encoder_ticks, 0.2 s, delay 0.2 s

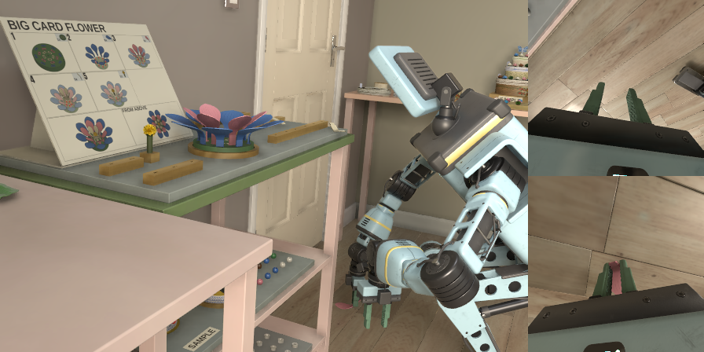R joints 74 49 -88 64 63 -31 -156, 401 -430 56, -1 1 -100, -9 100 1, 15. L joints 89 53 -82 126 -131 83 1, 409 216 315, -1 0 -100, -95 -30 1, 40. Torso joints 17. Base. Camera 632 1675 1085, 7 -97 -25, -99 -9 5
2888,2606,1044,2780,2770,1690,277,15,3063,2650,1118,3483,555,2987,2064,40,17,0,0,2048

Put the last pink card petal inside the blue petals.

2890,2619,1045,2803,2757,1683,293,12,3063,2650,1118,3483,555,2987,2065,40,17,0,0,2048
